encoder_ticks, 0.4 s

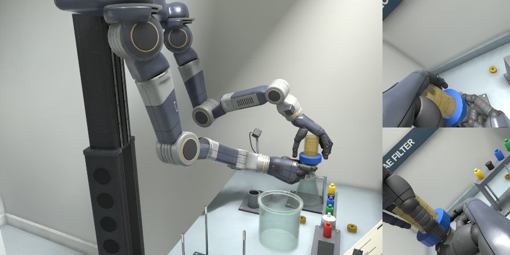R joints -43 21 -18 42 90 60 21, 537 101 143, 82 55 -18, 56 -83 0, 21, tips 14 22 124, 15 71 125, 6 45 63, -10 43 56, -22 41 51. L joints 14 22 -38 89 -1 -73 26, 540 101 183, 0 -1 -100, -100 0 0, 80, tips 15 1 125, 21 -94 126, 4 -95 126, -12 -95 122, -27 -95 107. Torso joints 751. Base. Camera 337 -882 555, -19 94 -28, 98 19 -4
1555,2292,1848,2527,3077,2728,2284,21,14,22,124,15,71,125,6,45,63,-10,43,56,-22,41,51,2204,2304,1617,3059,2032,1219,2346,80,15,1,125,21,-94,126,4,-95,126,-12,-95,122,-27,-95,107,751,0,0,2048

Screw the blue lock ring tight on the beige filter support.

1556,2292,1849,2529,3077,2727,2282,5,15,38,121,17,58,122,6,45,63,-10,43,56,-22,42,51,1984,2426,1675,2886,1825,935,2967,81,16,1,125,21,-94,126,4,-95,126,-12,-95,122,-28,-96,107,750,0,0,2048
